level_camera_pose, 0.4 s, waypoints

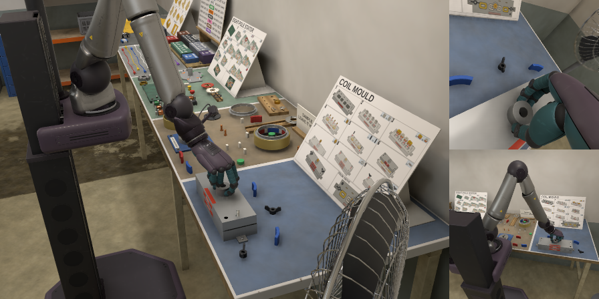R -30 633 1001, 3 100 2, 78 -1 -62, 29, tips 14 25 124, 24 69 125, 6 69 125, -10 43 56, -22 42 51. Base. Camera 706, -2 46 89, 100 4 0
R492658500503600502578499438029t500500500i500500500m500500500r500500500l500500500 B500500500

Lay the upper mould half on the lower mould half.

R492658500503600502578499437014t506534487i497481494m500483493
